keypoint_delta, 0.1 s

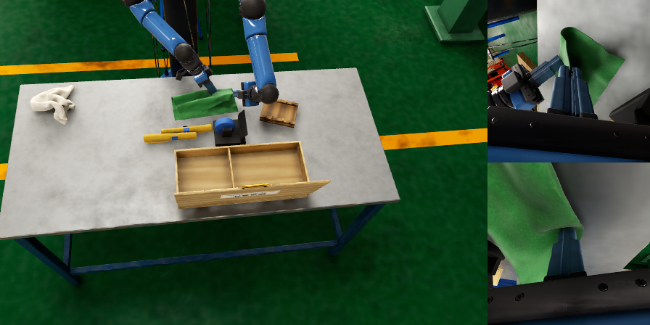R -26 1432 1137, 52 85 -12, -16 23 96, 0. L 77 1362 1067, -47 70 53, 13 65 -75, 3. Base. Camera 2312, 7 88 48, 100 -8 0

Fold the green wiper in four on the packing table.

R497512503495504500494505509 L505494494502503495501498502 B500500500
